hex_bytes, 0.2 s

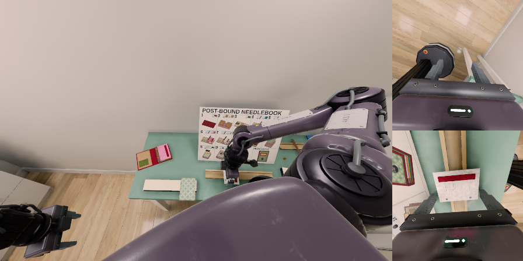R 159 661 242, 0 100 0, -4 0 -100, 108. L -421 566 10, 0 100 0, -34 0 94, 70. Base. Head -29 52. Camera 1485, 0 79 62, 100 0 0

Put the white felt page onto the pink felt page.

7FC80480880080080028E8008008008008008005DD800800800800800
